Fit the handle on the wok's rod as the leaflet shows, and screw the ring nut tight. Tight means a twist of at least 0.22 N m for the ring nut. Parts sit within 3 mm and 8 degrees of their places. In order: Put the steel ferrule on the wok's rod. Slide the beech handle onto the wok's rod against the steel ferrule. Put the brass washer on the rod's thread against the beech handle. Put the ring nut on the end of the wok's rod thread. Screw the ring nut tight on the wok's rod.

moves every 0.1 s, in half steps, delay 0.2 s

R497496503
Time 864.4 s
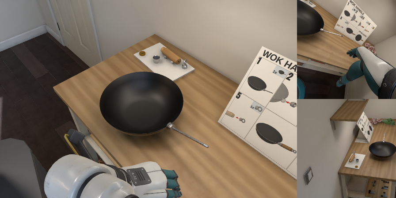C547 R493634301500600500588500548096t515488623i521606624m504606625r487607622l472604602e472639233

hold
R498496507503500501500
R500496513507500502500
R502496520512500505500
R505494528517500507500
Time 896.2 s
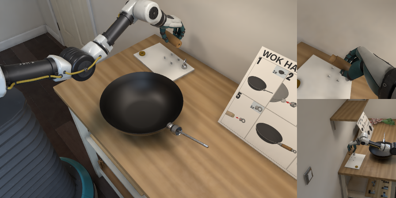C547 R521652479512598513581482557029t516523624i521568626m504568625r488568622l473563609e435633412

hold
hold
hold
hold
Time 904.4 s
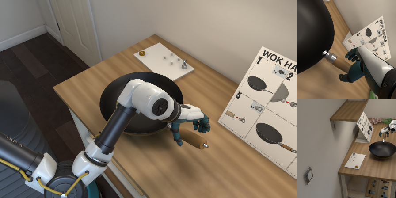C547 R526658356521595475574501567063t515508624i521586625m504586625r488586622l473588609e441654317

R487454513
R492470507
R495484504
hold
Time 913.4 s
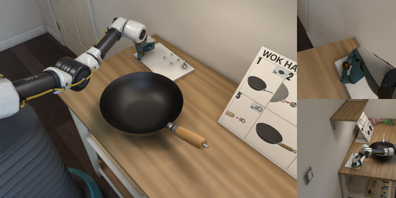C547 R488684489500600500533500595017t517521606i518562607m506544573r490540565l479539559e431638404

Ri502491497m500500497l501501498
Rm500500497r500500497l500500498
Rm500500497r500500497l500500498
hold
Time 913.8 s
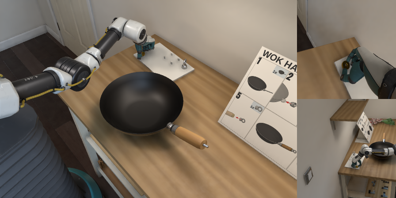C547 R488684489500600500533500595015t518523607i518564608m506544569r490540561l479540555e431638404

R496496499m500500497r500501497l500501498
R496492499
R496486499m500500497l500501498
R498478501
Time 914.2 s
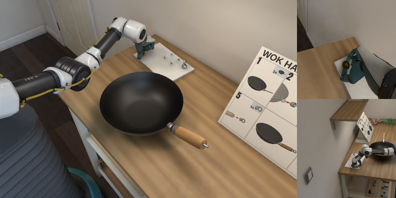C547 R488684489500600500533500594015t518524607i518564608m506544566r490540559l479540553e431638404

R497472499t499503498i501490495m500501498r500501499l500501499
R497466499
R497464499
R497460499r499501499
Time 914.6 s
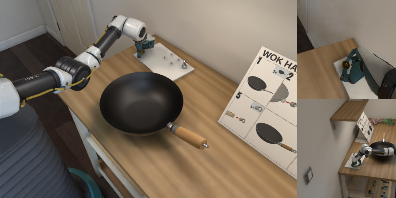C547 R488681489500600500533500595015t518524607i518564609m506544563r490541557l478541551e431638404

R496462501
R496474499
hold
R497494499
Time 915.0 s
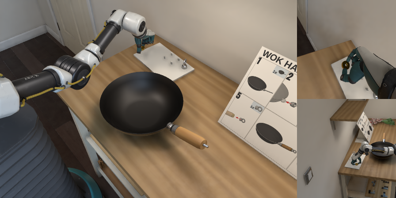C547 R488675489500600500533500594016t518524607i518564609m506545562r490542556l478542551e431637405

hold
hold
Rt498503497r500501500 B500499496
B500494482
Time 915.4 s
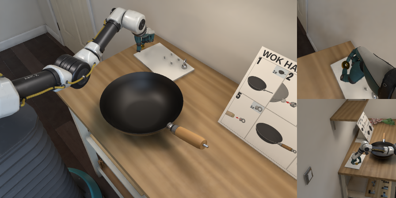C547 R488674489500600500533500595016t518524607i518564609m506545562r490542556l478542551e431636405

B499488464
B498483448
B497480437
B497479434
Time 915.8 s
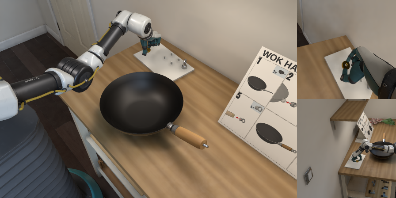C547 R498673478500600500539500592016t517523607i518564609m506545562r490543556l478542551e435636400

B498480438
B498484450
B499489466
hold
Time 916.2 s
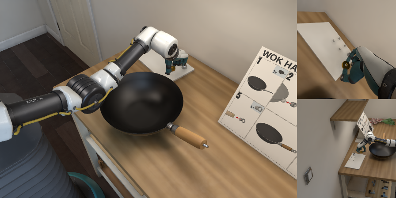C547 R523673444500600500555500584016t517523607i518564609m506545562r490543556l478542551e446636380

hold
hold
hold
hold
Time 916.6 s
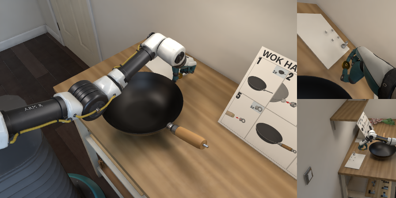C547 R527674437500600500558500581016t517523607i518564609m506545562r490543556l478542551e449636373

hold
hold
hold
R497494499
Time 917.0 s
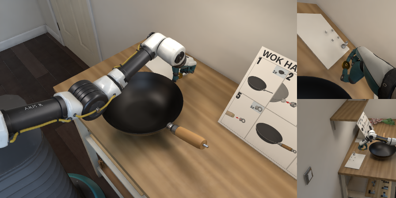C547 R528673437500600500558500581016t517523607i518564609m506545562r490543556l478542551e449636372

R498482488503502503500
R502466472506504506500t498503499i502490495
R508440445511508515500
R512418420516510522500
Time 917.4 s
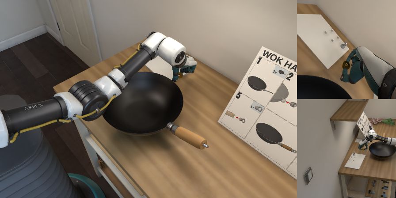C547 R528672436499600501559500581016t517523607i518564608m506545562r490543556l478542551e450636372

R517404402519512527500
R516404392522514531500
R517414383523514533500
R519424374526516534500
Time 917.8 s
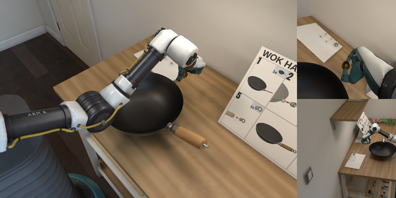C547 R530657421486598512564500577016t516523608i518563608m506545562r490543556l478542551e455639364

R519436370527516538500
R519446364529518539500
R520458359530518541500
R521472355530518541500
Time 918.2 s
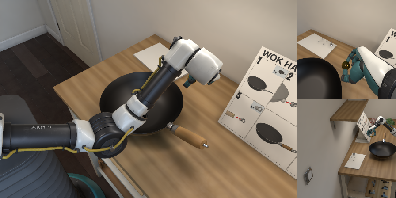C547 R533645401469591528571502571016t515523608i518563608m506545562r490543556l478542551e466640344

R522486352530520541500
R521502355530520541500
R519522355530520541500
R519536362531518538500
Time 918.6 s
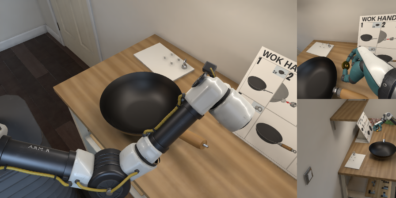C547 R537640372451571551578509562016t515523608i518563608m506545562r490543556l478542551e471638315

R516552373528518535500
R511560389525516532500
R501556424518512524500
R491542459511508515500
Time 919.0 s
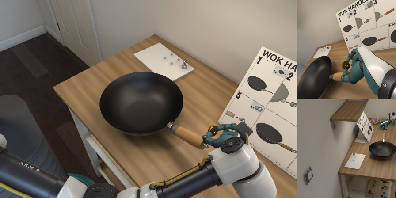C547 R541647346444546569582518555016t515523608i518563608m506545562r490543556l478542551e469634292

R486524490t500504497
R484510503501500504500
hold
hold
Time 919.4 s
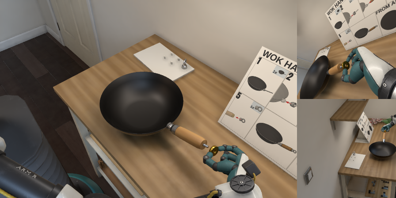C547 R540655339443535574582523552016t516523608i518563608m506545562r490543556l478542551e466634286

hold
hold
R495496504497496499500
R494496508495492497500
R492496513493490498500
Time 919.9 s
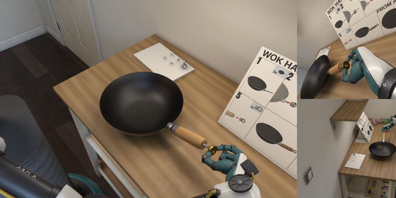C547 R539655339442535574582523553016t516523608i518563608m506545562r490543556l478542551e466635286

R492498513493490498500
R489500512
R487500511497496499500
R485500511
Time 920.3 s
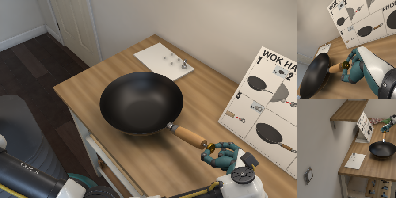C547 R539655341439538570579524556016t516523608i518563608m506545562r490543556l478542551e468634290

R485500511
R487502511
R487502513
R488500510
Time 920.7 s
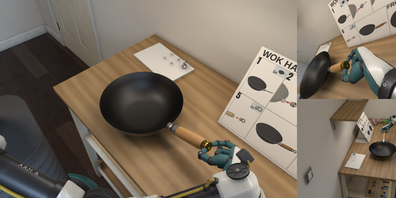C547 R537656343438539568578524558016t516523608i518563608m506545562r490543556l478542551e467636290

R490498509
R493496504
hold
R494496502
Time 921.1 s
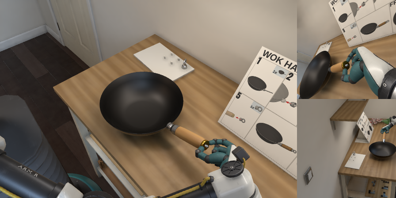C547 R535657345438539568578524557016t516523608i518563608m506545562r490543556l478542551e466637289

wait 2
Rt500502499i501495498
R496496501t500500501i500499500
Rt500498500i500502500
Rt499495501i499504500
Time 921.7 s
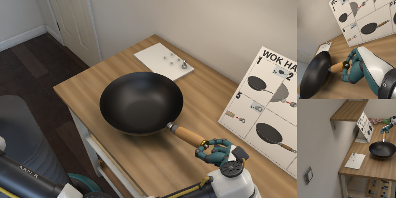C547 R535657345438539568578524558016t516524608i518564609m506545562r490543556l478542551e466637288

Rt497489502i498514499m500499503r500499502l500499501
Rt498489502i498514498m500499507r500500504l500500503
Rt500497499i499509499m500499509r500499504l500499504
Rt502502497m500499507r500498506
Rt502504497i500499500m500500505r500498505l501498505
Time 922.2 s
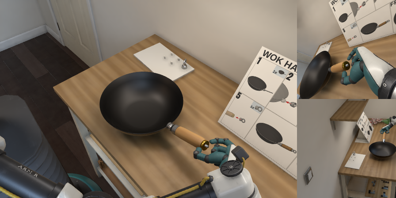C547 R535657345438539568578524558031t514514610i516575608m506544565r490542558l478541552e466637289

R497496499r500499504l501498503
R501494496l501499503
R505490490m500500501r500500502
R513486481l500500502
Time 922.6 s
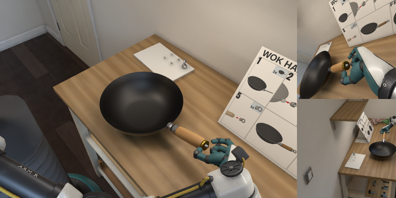C547 R535657345438539568578524557029t516516607i516578607m506543573r490540564l478539558e466637289

R521482472
R522480470
R517482476
R508488485
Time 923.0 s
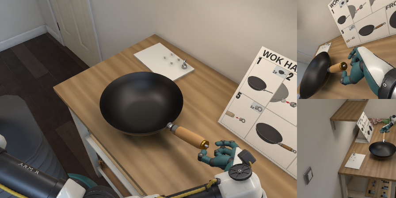C547 R538656343438539568578524557029t516516607i516577607m506543574r490540566l478539559e468634291

hold
hold
hold
hold
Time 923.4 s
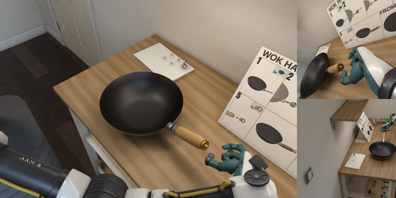C547 R542654338438539568578524558029t516516607i516577607m506543574r490540566l478539560e472630295

hold
R494494500
hold
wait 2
R494496502
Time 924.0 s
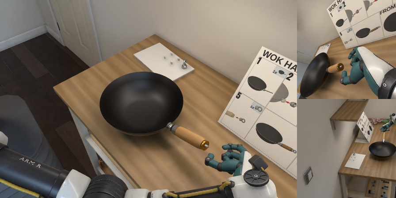C547 R541654338438539568578524557029t516516607i516577607m506543574r490540566l478539560e472630294

Rt501498504i500503506m500500505
Rt503491512i501512515m499502521
Rt499482516i505522516m499522542
Rt498477513i507523510m500555545
Rt498481506m501554530
Rt501489500i504505500m501542509
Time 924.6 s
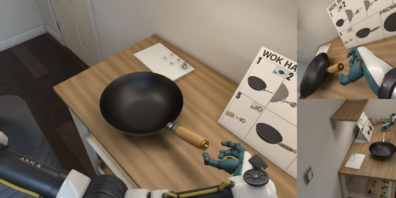C547 R541654338438539568578524557055t517504621i518595624m505552606r490540566l478539560e471630294

Rt500495499i502501500m501519500
hold
hold
R494482500t499506501i500492501m500494500
